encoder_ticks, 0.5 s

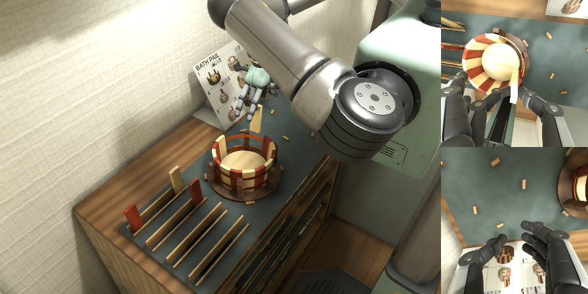R joints 98 39 -118 91 -66 6 53, 562 -262 199, 0 0 -100, 3 100 0, 24, tips 0 -22 145, 23 20 146, 0 20 146, -23 20 146. L joints 108 -9 -117 83 -69 22 -84, 492 -61 266, -1 12 -99, 10 -99 -12, 6, tips 0 12 144, 23 -83 142, 0 -11 146, -23 -85 142. Torso joints 929. Base. Camera -62 683 951, 51 -52 -68, -74 -67 -5
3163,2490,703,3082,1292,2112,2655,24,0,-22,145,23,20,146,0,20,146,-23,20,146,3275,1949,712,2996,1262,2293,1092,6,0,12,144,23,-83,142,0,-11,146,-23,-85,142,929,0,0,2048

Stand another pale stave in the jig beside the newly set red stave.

3163,2490,703,3082,1292,2112,2655,24,0,-22,145,23,20,146,0,20,146,-23,20,146,3270,1914,714,2974,1265,2295,1080,0,0,1,139,23,-77,145,0,7,138,-23,-85,142,929,0,0,2048
